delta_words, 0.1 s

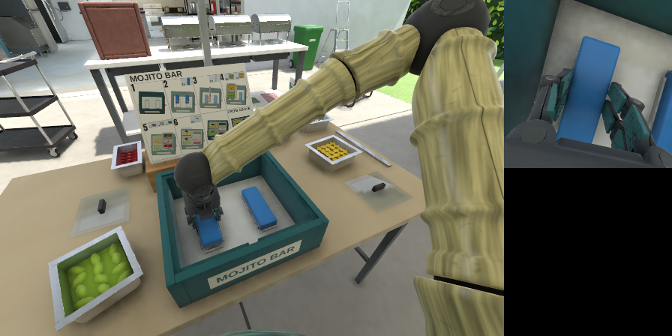R -138 488 384, -12 95 30, 92 0 38, 56. Base. Head -8 39. Camera 537, 0 63 78, 100 0 0

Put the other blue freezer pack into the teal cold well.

R down 3 near 3 close 10 B500500500 E501500
